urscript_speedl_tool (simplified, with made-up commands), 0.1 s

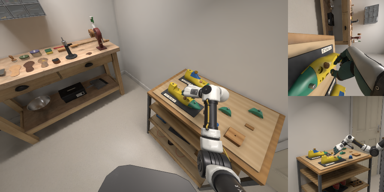R 289 525 508, 16 75 64, -95 -6 31, 7, tips 15 30 124, 16 62 126, 6 43 74, -10 40 66, -21 39 59. Base. Head 10 43. Camera 1425, -1 72 69, 100 1 0

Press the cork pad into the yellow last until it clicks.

speedl(in_tool([-0.016, 0.003, -0.014, 0.21, 0.48, 0.36]), a=5)
rq_move(251)
set_thumb([-0.005, 0.014, 0.000])
set_index([0.000, -0.023, 0.000])
set_middle([0.000, 0.000, 0.000])
set_ring([0.000, 0.000, 0.000])
set_little([0.000, 0.000, 0.000])
set_base([0.000, 0.000, 0.00])
set_head([0.00, 0.00])
